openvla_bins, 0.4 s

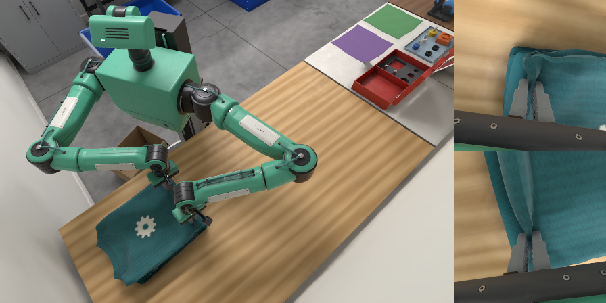R -244 138 1100, -2 56 83, -77 52 -37, 7. L -131 255 1022, 0 56 83, -78 52 -34, 9. Base. Camera 1900, -7 -51 -86

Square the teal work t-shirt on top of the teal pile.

131 124 125 116 115 138 10 130 124 124 116 116 135 20 128 128 128
